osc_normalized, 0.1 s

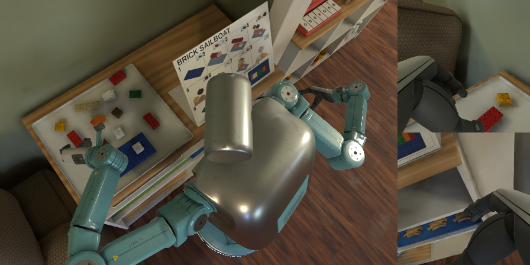R 77 -421 739, 26 79 -55, 76 -52 -40, 96, tips 15 -12 123, 21 106 124, 4 106 125. L 571 296 913, 58 -33 -74, -47 -88 2, 27, tips 15 -18 124, 15 -76 126, 6 -44 74. Base. Camera 118 315 1823, 18 -31 -93, -78 -63 6

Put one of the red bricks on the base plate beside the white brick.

[0.000, 0.000, 0.000, 0.000, 0.000, 0.000, -1.00, 0.000, 0.000, 0.000, 0.000, 0.000, 0.000, 0.000, 0.000, 0.000, 0.049, -0.004, -0.069, 0.006, 0.010, 0.109, 0.43, 0.000, 0.000, 0.000, 0.000, 0.000, 0.000, 0.000, 0.000, 0.000, 0.000, 0.000, 0.000]
